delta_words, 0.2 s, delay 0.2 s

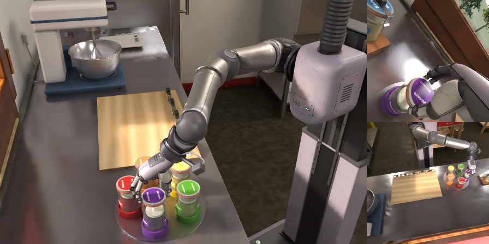R -74 666 700, 0 100 0, -98 0 -20, 52, tips 13 6 105, 21 71 105, 6 71 105, -9 36 47. Base. Camera 1658, 0 55 84, 100 0 0

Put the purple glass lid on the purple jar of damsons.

R down 3 tipaway 0 close 15t502531494i499485498m500484497r500500500 B500500500
